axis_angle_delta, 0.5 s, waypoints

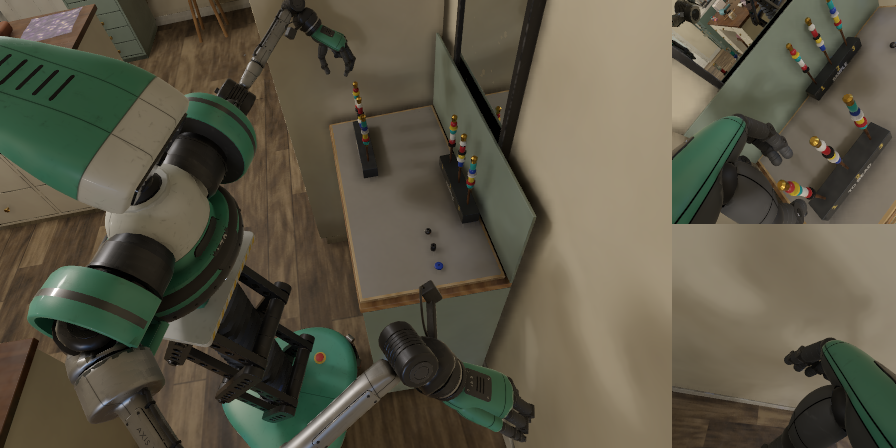R 578 -173 1158, 0 0 -100, 100 0 0, 96, tips 15 -12 123, 21 106 124, 4 106 125, -13 107 122, -28 104 102. L 134 748 1120, 0 0 -100, -100 2 0, 45, tips 15 -17 124, 23 -77 126, 6 -77 126, -10 -40 66, -22 -39 60. Base. Camera 505 -377 1865, -25 57 -78, 96 22 -14

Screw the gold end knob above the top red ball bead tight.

done
